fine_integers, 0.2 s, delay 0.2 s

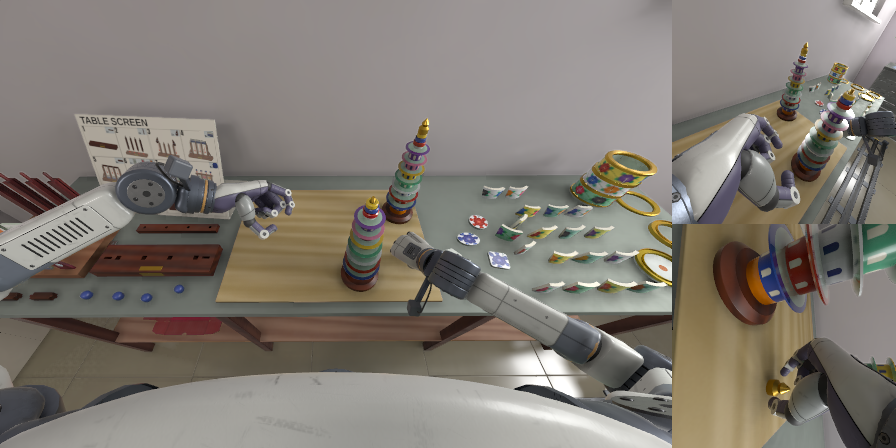R 449 -203 34, 39 -35 -85, 67 74 1, 20, tips 15 22 124, 15 71 126, 6 44 69, -10 40 64, -22 40 56. L 406 106 240, -34 -66 -67, -89 46 -1, 20, tips 16 -22 106, 17 -71 108, 7 -43 74, -10 -40 66, -21 -39 59. Base. Head 0 52. Camera 125 0 599, 62 0 -79, 0 -100 0
44895,-20311,3390,9463,24361,-2565,2026,1502,2239,12445,1513,7146,12591,636,4385,6921,-1013,4017,6407,-2192,3993,5621,40642,10559,23995,12272,-20341,5489,2016,1635,-2227,10602,1669,-7137,10768,666,-4348,7367,-1007,-4043,6555,-2145,-3861,5905,0,0,0,24,9076

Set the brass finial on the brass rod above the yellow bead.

44965,-20447,3356,10859,26880,-1307,2032,1513,2235,12447,1471,7175,12583,634,4377,7226,-1013,4058,6538,-2197,3992,5869,40641,10551,24000,12272,-20341,5488,2002,1658,-2169,10636,1638,-7209,10775,667,-4368,7295,-1007,-4035,6546,-2105,-3859,5865,0,-11,1,34,9076
